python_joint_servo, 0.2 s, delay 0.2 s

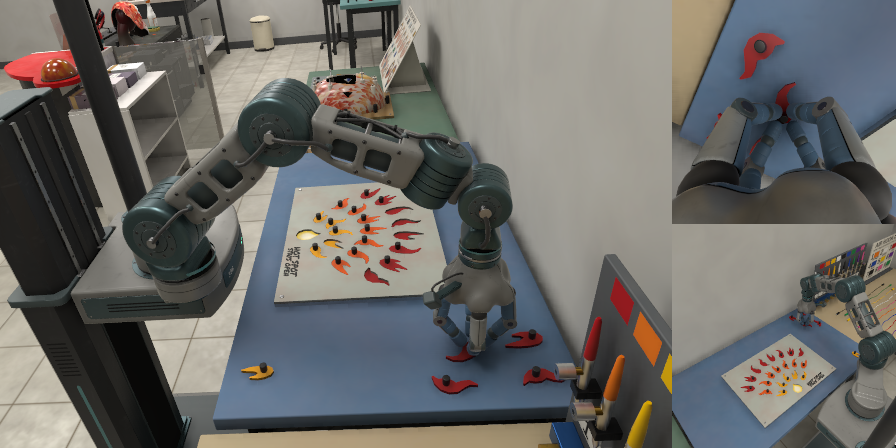R joints 60 -50 44 75 0 61 -93, 612 -226 27, 0 0 -100, 12 99 0, 16, tips 0 -17 158, 18 0 157, 0 18 157, -17 0 158. Torso joints 582. Base. Camera 459 -831 642, -7 84 -53, 100 2 -9
arm.servo_j([1.041, -0.870, 0.770, 1.309, 0.006, 1.066, -1.624])
arm.gripper.move(0.016)
arm.move_thumb(0.000, -0.017, 0.158)
arm.move_index(0.018, 0.000, 0.157)
arm.move_middle(0.000, 0.018, 0.157)
arm.move_ring(-0.017, 0.000, 0.158)
torso.move(0.582)
base.move(0.000, 0.000, 0.000)

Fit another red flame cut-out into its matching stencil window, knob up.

arm.servo_j([1.040, -0.870, 0.776, 1.311, 0.005, 1.057, -1.623])
arm.gripper.move(0.000)
arm.move_thumb(0.000, -0.011, 0.158)
arm.move_index(0.010, 0.000, 0.157)
arm.move_middle(0.000, 0.013, 0.157)
arm.move_ring(-0.008, 0.000, 0.158)
